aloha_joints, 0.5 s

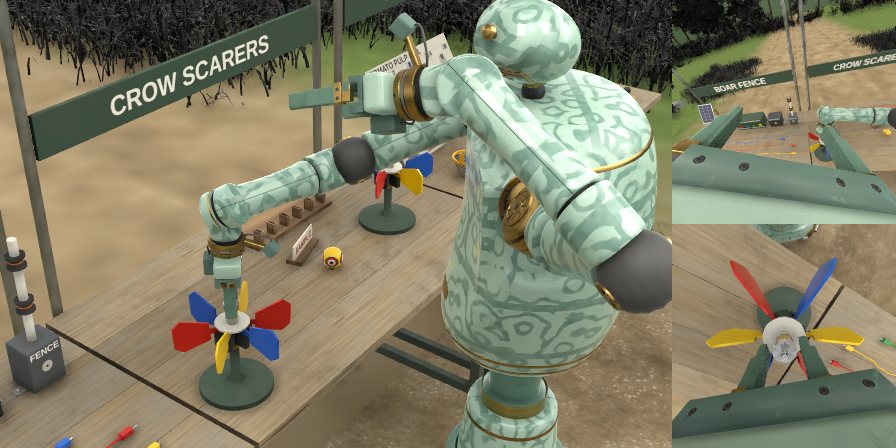R joints 64 2 -62 53 89 -112 75, 542 -44 198, 0 0 -100, -9 100 0, 41. L joints 35 110 20 130 -81 55 -14, 348 257 736, 84 -45 -32, -55 -73 -42, 110. Torso joints 470. Base. Camera 299 1385 1221, 3 -86 -51, -100 -3 0
[0.604, 1.920, 0.353, 2.272, -1.412, 0.967, -0.238, 1.00, 1.119, 0.032, -1.086, 0.923, 1.547, -1.955, 1.303, 0.38, 0.470, 0.000, 0.000, 0.000]

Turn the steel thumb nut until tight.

[0.604, 1.920, 0.353, 2.272, -1.412, 0.966, -0.238, 1.00, 1.116, 0.032, -1.084, 0.931, 1.538, -1.956, 0.240, 0.38, 0.470, 0.000, 0.000, 0.000]
